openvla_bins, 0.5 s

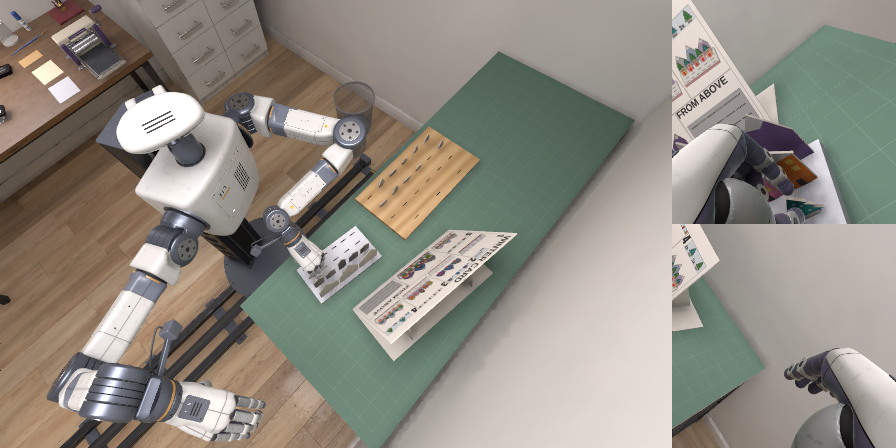R -202 336 651, 8 39 92, 94 27 -19, 96, tips 15 -12 123, 21 106 124, 4 106 125, -13 107 122, -28 104 102. L -74 154 1059, 19 52 83, -67 -54 50, 5, tips 15 -33 124, 16 -61 126, 6 -44 71, -10 -41 63, -22 -39 56. Base. Camera 1877, -8 -39 -92

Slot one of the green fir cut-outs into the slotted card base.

128 128 128 128 128 128 255 128 128 128 128 128 128 128 128 128 128 128 128 128 128 128 171 70 113 129 126 127 11 128 128 128 128 128 128 128 128 129 128 128 129 129 128 130 128 128 128
